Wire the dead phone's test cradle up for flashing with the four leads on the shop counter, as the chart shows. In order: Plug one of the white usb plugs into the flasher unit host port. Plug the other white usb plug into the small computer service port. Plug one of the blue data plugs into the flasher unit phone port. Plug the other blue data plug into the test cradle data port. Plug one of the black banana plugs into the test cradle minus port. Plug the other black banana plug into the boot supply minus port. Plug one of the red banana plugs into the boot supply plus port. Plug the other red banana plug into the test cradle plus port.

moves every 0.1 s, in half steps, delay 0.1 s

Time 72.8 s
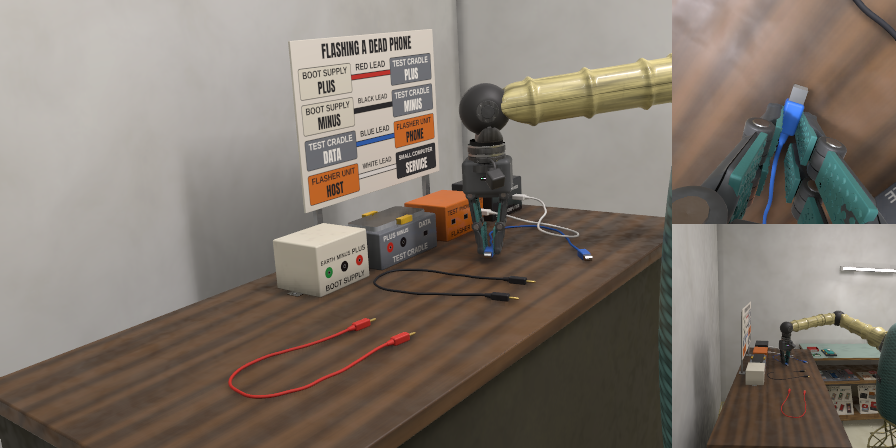C514 R560593576500600501404500528014e679527558

R507472515500546500500e504494498
R507476515500550500500e504496498
R510480517501550498500e504496498
R510482520501550498500
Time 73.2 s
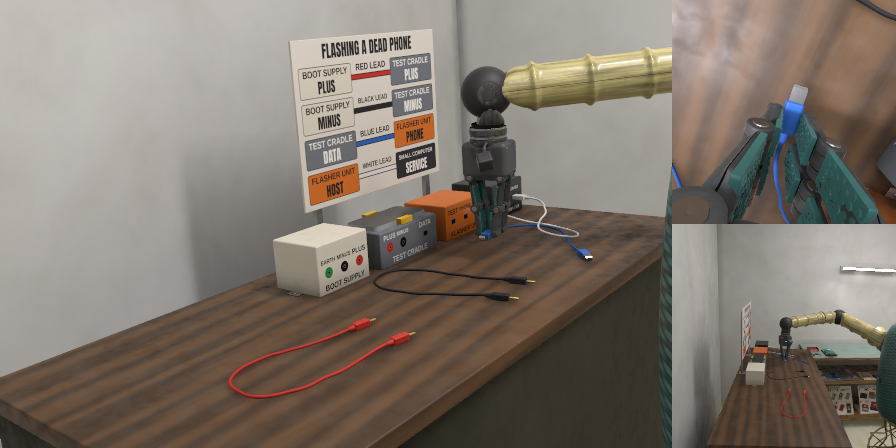C514 R561587579500600500418499557014e680526557

R511484523500550500500
R512488524500550500500
R515492523500550500500
R514496525501550498500e506506499
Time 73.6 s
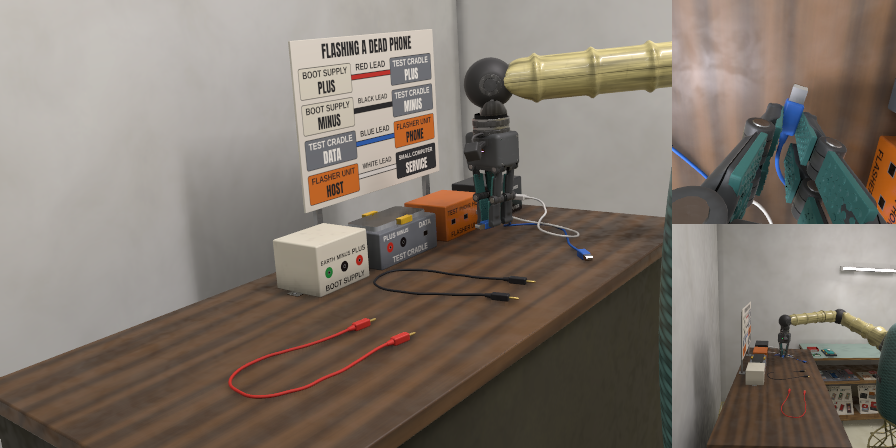C514 R564583584500600500445500583014e681524557

R514500525501550498500
R514502525500550500500
R513500527500548500500
R511502525501548498500
